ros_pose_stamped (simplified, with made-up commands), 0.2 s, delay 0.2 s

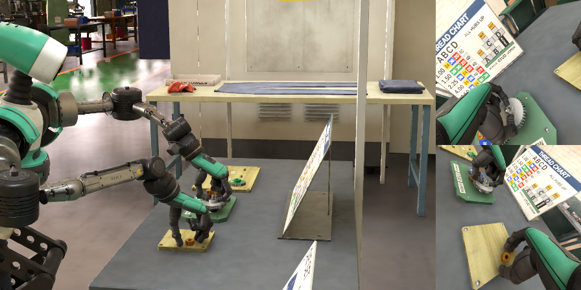R 524 -222 26, 0 0 -100, 91 42 0, 35, tips 15 22 124, 24 72 125, 7 72 125, -10 41 66, -22 39 60. L 599 8 39, 0 1 -100, -95 30 0, 10, tips 18 -29 107, 20 -62 109, 6 -45 63, -10 -43 56, -22 -42 51. Camera 497 -1736 619, 6 97 -23, 100 -7 -2
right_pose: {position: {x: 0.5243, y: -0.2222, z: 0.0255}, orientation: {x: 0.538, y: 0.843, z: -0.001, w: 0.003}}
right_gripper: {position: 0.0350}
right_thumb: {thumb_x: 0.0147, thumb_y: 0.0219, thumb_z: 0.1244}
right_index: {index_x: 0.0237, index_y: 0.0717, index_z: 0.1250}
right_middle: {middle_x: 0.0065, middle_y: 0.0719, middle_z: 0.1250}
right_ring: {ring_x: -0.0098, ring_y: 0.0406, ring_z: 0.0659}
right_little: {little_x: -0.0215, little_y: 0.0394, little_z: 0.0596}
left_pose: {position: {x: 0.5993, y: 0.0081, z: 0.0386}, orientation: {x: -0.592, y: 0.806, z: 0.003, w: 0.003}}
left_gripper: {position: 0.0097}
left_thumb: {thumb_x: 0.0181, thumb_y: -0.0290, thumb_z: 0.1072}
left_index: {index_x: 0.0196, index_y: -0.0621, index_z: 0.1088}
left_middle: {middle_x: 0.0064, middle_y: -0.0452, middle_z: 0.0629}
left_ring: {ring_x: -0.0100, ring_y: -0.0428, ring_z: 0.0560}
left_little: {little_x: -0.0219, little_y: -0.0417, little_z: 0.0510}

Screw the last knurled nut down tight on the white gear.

right_gripper: {position: 0.0216}
right_thumb: {thumb_x: 0.0148, thumb_y: 0.0293, thumb_z: 0.1244}
right_index: {index_x: 0.0237, index_y: 0.0648, index_z: 0.1250}
right_middle: {middle_x: 0.0065, middle_y: 0.0649, middle_z: 0.1250}
right_ring: {ring_x: -0.0099, ring_y: 0.0409, ring_z: 0.0663}
right_little: {little_x: -0.0210, little_y: 0.0397, little_z: 0.0589}
left_pose: {position: {x: 0.5995, y: 0.0080, z: 0.0384}, orientation: {x: -0.592, y: 0.806, z: 0.002, w: 0.003}}
left_gripper: {position: 0.0125}
left_thumb: {thumb_x: 0.0182, thumb_y: -0.0267, thumb_z: 0.1075}
left_index: {index_x: 0.0193, index_y: -0.0646, index_z: 0.1090}
left_middle: {middle_x: 0.0064, middle_y: -0.0445, middle_z: 0.0625}
left_ring: {ring_x: -0.0101, ring_y: -0.0430, ring_z: 0.0558}
left_little: {little_x: -0.0215, little_y: -0.0417, little_z: 0.0512}
